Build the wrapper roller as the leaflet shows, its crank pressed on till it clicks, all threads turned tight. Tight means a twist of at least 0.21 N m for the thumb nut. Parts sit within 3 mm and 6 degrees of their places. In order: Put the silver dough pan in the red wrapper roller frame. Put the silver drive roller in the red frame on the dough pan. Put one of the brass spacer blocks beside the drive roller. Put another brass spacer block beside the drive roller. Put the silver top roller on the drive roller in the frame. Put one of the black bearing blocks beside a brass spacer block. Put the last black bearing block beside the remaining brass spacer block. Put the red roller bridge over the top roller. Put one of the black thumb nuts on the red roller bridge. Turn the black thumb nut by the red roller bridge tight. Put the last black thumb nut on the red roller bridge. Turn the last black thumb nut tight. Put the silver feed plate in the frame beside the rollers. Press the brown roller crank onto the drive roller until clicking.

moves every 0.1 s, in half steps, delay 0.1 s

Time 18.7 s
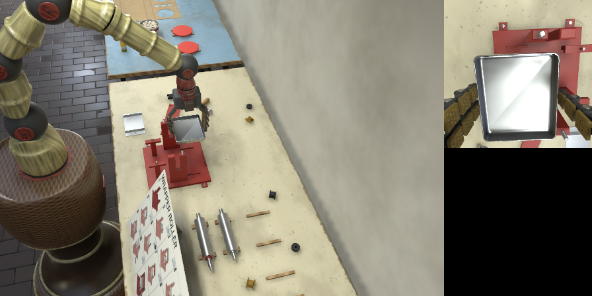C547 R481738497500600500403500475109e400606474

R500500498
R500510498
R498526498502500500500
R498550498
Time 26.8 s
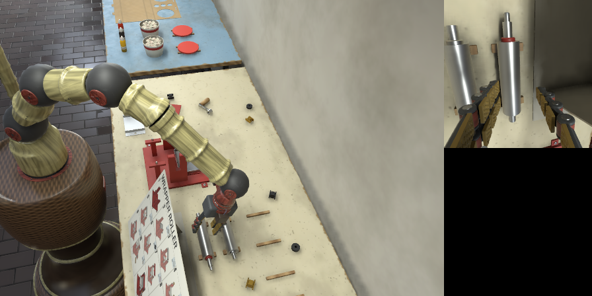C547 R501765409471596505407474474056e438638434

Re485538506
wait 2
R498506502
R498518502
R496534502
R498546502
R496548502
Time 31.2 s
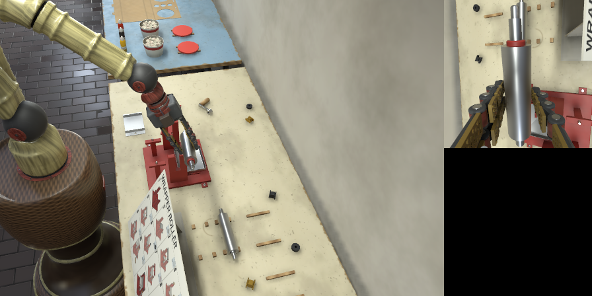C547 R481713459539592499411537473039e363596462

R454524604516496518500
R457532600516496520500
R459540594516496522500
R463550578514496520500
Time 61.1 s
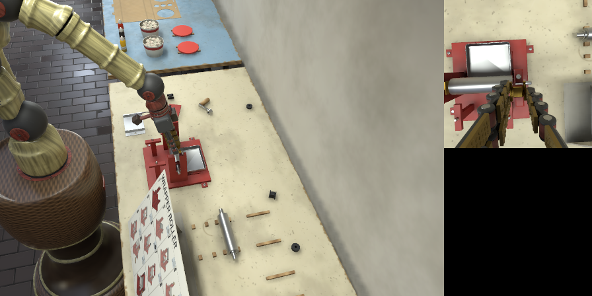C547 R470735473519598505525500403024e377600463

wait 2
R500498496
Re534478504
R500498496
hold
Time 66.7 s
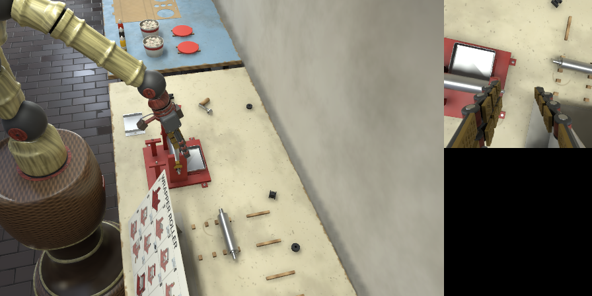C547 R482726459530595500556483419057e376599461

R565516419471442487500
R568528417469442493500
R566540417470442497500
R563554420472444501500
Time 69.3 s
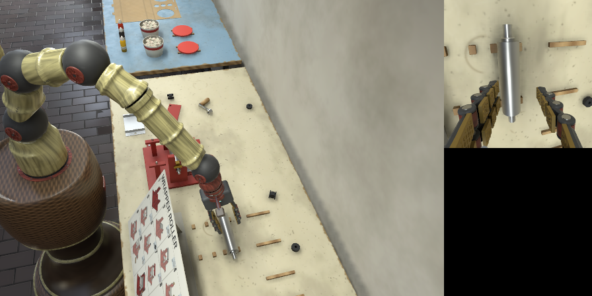C547 R519766415527596495593475526056e426629441

R498546502
R496550502
R498540502
R498524502
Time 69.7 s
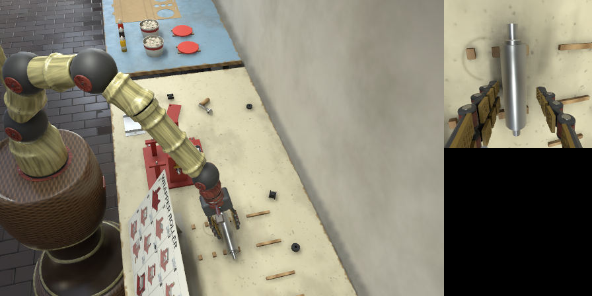C547 R519777415527596495593475526056e430634439

R496512502
hold
hold
hold
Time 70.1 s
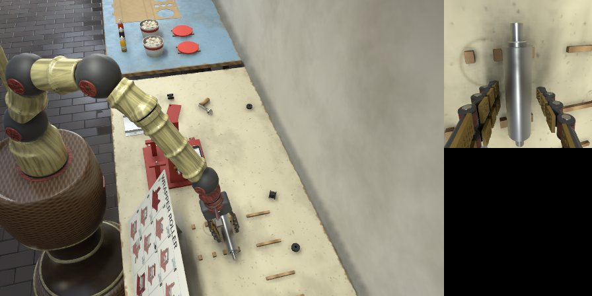C547 R519780415527596495593475526056e431636439

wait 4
R498494500500500500472
hold
hold
hold
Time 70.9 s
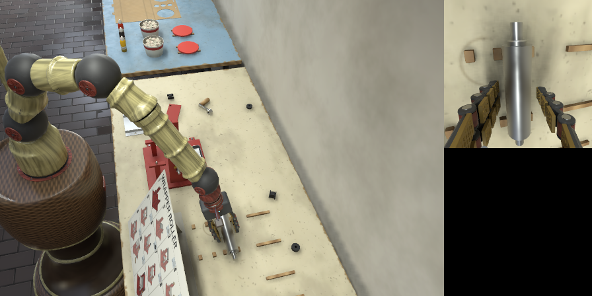C547 R519779415527596495593475526055e431636439

hold
hold
R498496502
hold
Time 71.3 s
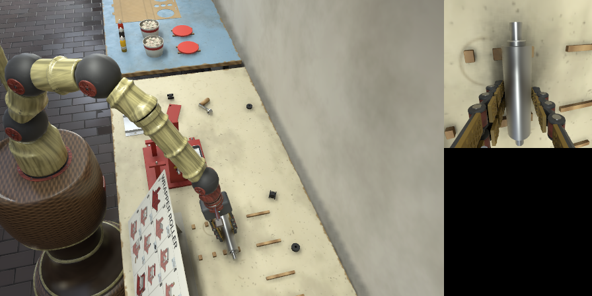C547 R519779415527596495593475526040e431636439

hold
hold
R498490504
R495478506
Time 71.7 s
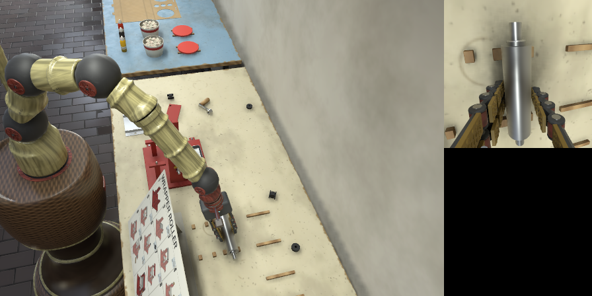C547 R519779415527596495593475526039e431635439

R490456515500500496500
R481428528499500494500
R469406543499500492500
R459400558499500490500
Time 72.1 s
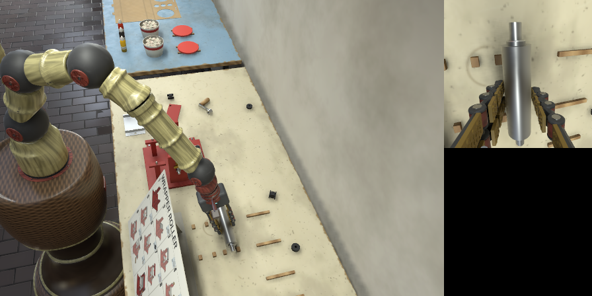C547 R515768421531595494592472526039e422626444

R454402569501500490500
R452406573501500490500
R453408575501500490500
R449412577501498492500
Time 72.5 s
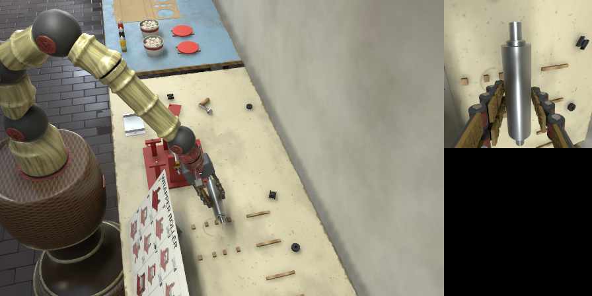C547 R504748436538592494590464526039e403611453

R447416581503498494500
R444422586506498497500
R442432590508498499500
R437440594506498503500
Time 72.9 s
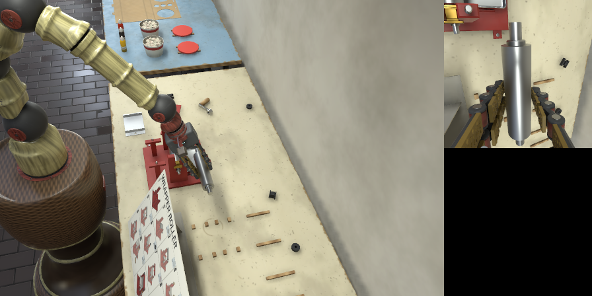C547 R492733455541591498588461526039e384602461

R437448596506500505500
R435458597503500506500
R433472599499500510500
R432482601497500512500
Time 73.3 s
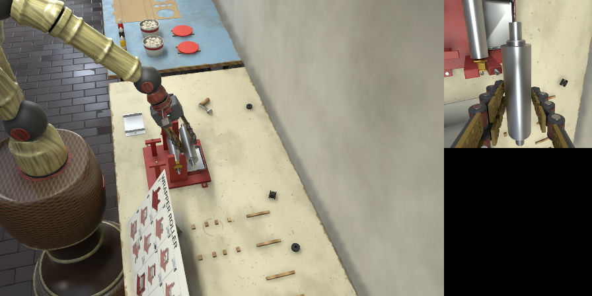C547 R478726476536593498591466525039e370599464

R440500592497500512500
R449518577497500512500
R462536554499500510500
R479544530
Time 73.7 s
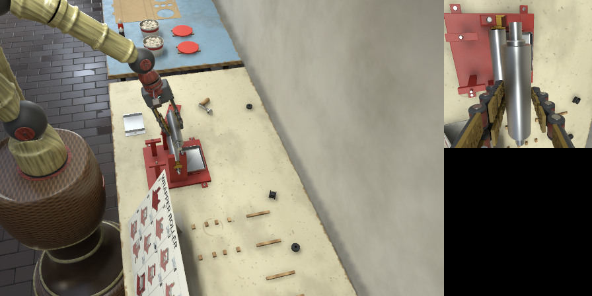C547 R467730493528596494593474526039e370599467

R489542513
R494528501
R496510498500500500500
hold
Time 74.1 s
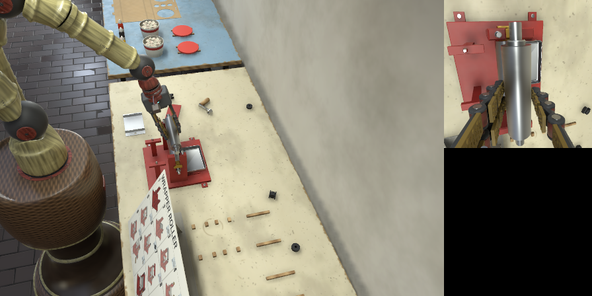C547 R466738494528596495593475526039e374601469

hold
hold
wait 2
R500494496
hold
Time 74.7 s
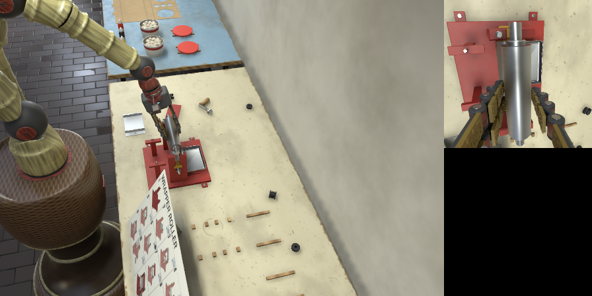C547 R466739494527596494593475526039e375601469

hold
hold
R496492496
R496496496500502498500
R496500496
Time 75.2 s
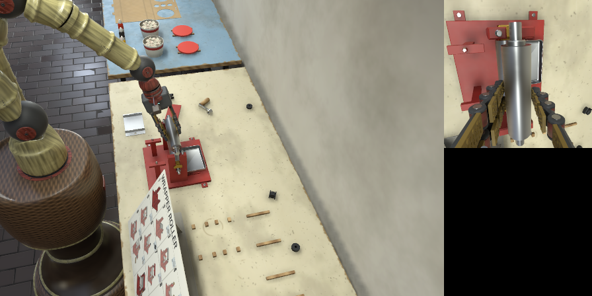C547 R466739494528596494593474525039e375601469

R498502498
R498502498
R498502498
R498502498
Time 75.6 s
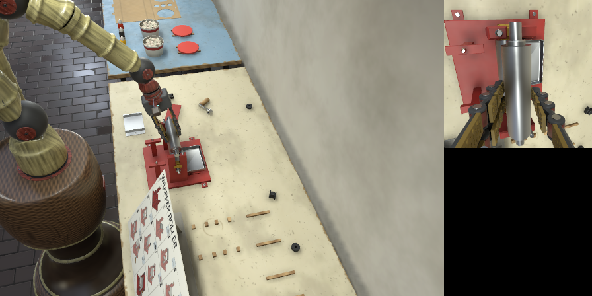C547 R466741494528596494593474525039e376602470

R498502498
R496504498
R496502498
R498502498
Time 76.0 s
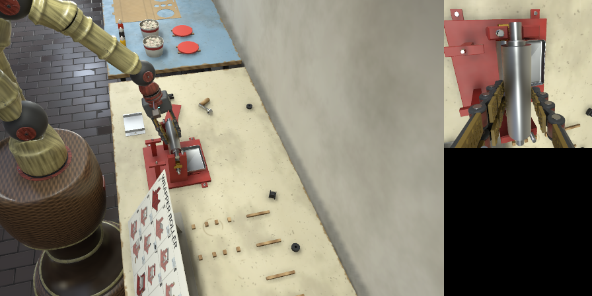C547 R466744494528596494593474525039e377603470

R498502498
R498502498
R498502498
R498502498
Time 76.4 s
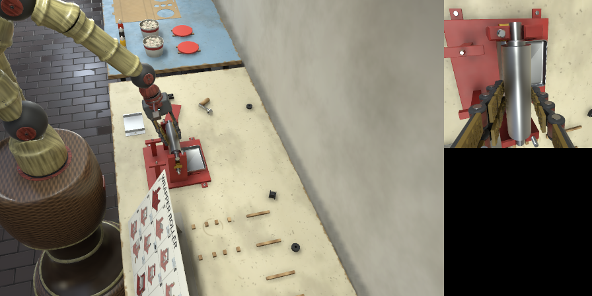C547 R466746494528596494593474525039e379603471

R498502498
R498502498
R498502498
R498502498
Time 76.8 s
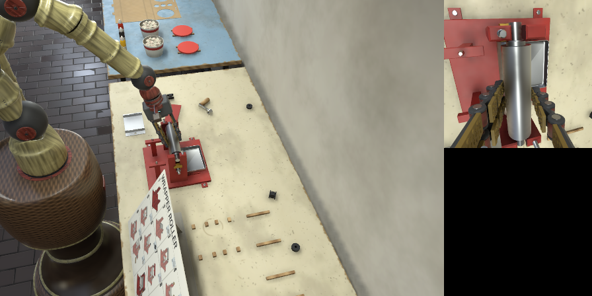C547 R466748494528596494593474525039e380604472

R498502498
R496504498
R496504498
R496502498
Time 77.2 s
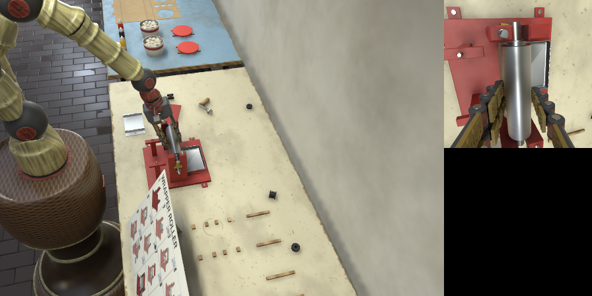C547 R466751494528596494593474525039e382605472

R498502498
R498500498
hold
hold
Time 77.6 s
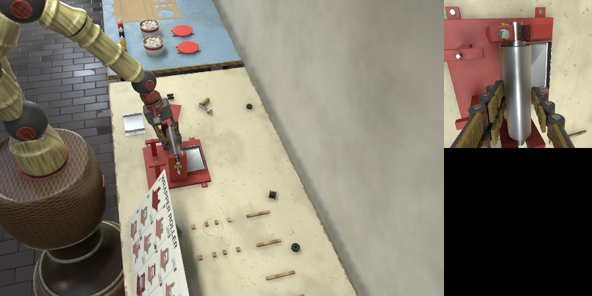C547 R466752494528596495593474525039e383606472

R498492498
hold
hold
hold
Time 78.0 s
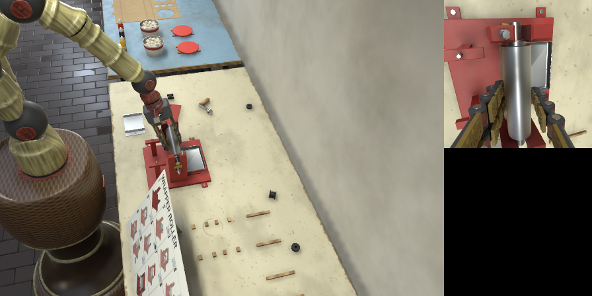C547 R466752494528596494593474525039e383606472

R498492498500500498523
R498498498
R498498498500500500500
hold
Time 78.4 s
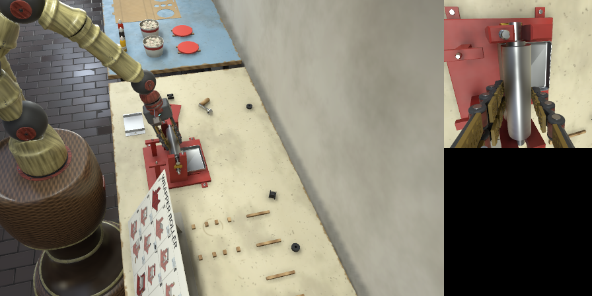C547 R466752494528596495593474525039e383606472

hold
hold
hold
hold
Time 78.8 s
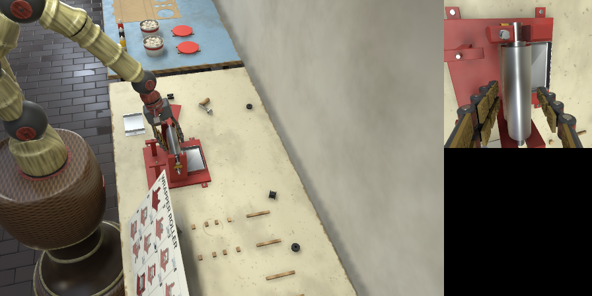C547 R466752494528596494593474525062e383606473

hold
hold
R498484498
R500468496
R507446493
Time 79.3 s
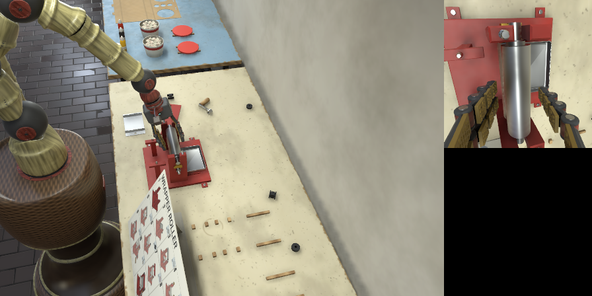C547 R466749494528596495593474525062e381605472

R517432490502502498500
R538426482505506494500
R561428473509508493480
R585440463511510491500
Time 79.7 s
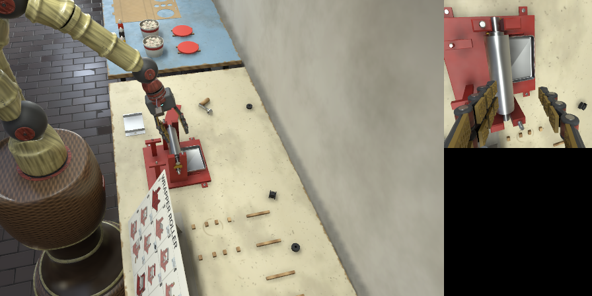C547 R474734490531595497593470520062e376600468

R599454457513512487500
R608462456513514487500
R608464454511514487500
R608472452509516489500
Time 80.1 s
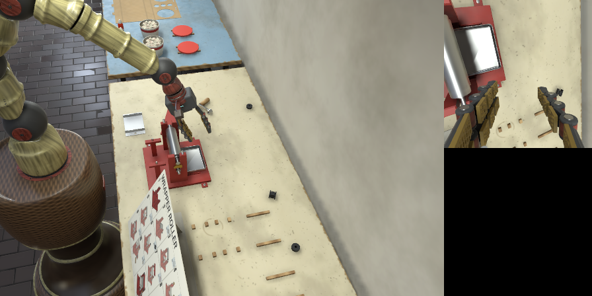C547 R498725482538592503592461508054e386601466

R608482452507516491500
R608494452505516492500
R608504454506514497500
R602522455510514503500
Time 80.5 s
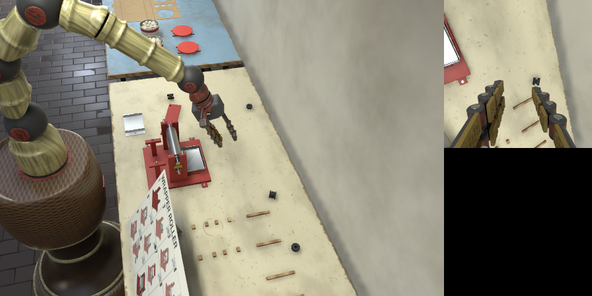C547 R522724471542591504591458495042e403607464

R595538458513512508500
R585560463517510514500
R578572466520508520500
R570576469522506523500
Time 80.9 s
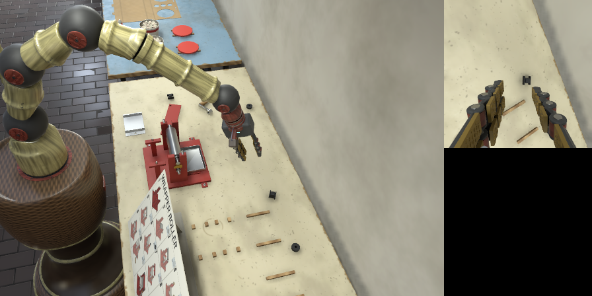C547 R542736463531594512594471484042e427621458

R563572473522506521500
R557568476520506518500
R555566478518504518500
R551566479516504518500
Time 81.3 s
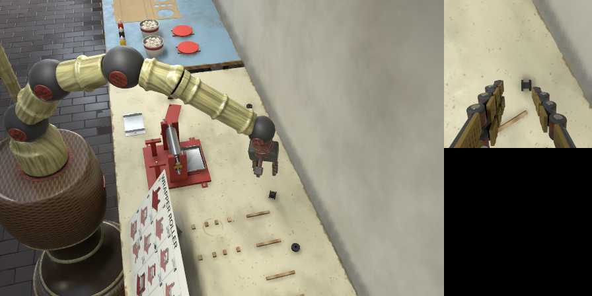C547 R556752457516595526597490477042e448644450

R540562486513504513500
R527552491509502509500
R513532495506502505500
R500514500
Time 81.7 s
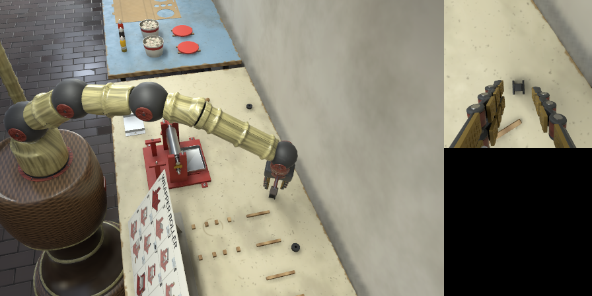C547 R563764454507594533597502475042e459664446

R496502502
hold
hold
hold
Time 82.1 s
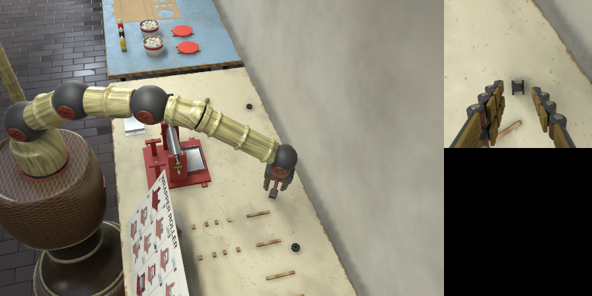C547 R563765454508594533597501474042e459664446

hold
hold
R496494504
R495494506
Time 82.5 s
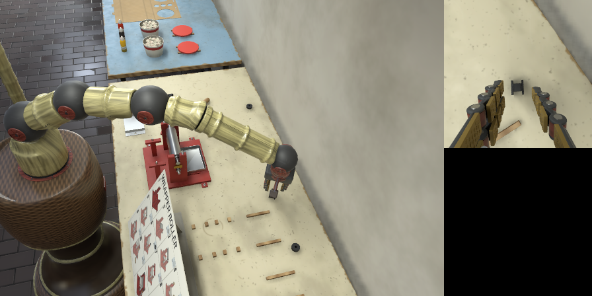C547 R563765455508594533597501474042e459664446

R495494506
hold
hold
R496506500
